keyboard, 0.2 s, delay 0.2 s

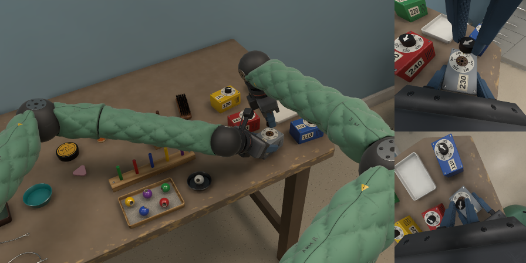R 160 822 927, 25 97 6, 21 0 -98, 22. L 147 897 910, 61 59 53, 66 0 -75, 60. Camera 927, -5 68 74, 100 7 0

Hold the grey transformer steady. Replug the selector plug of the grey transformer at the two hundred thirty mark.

R> d1 r2 e18 x22 L> x10
